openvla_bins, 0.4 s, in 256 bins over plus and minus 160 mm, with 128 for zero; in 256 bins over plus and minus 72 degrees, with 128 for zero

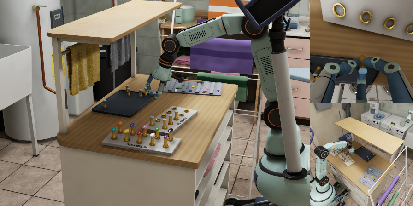R -2 -35 1935, -29 85 44, -70 13 -71, 7, tips 0 -10 146, 12 7 146, -9 5 145. Base. Camera 1600, 0 -93 -36

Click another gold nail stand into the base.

188 134 101 125 130 122 0 128 128 128 128 128 128 128 128 128 128 128 128
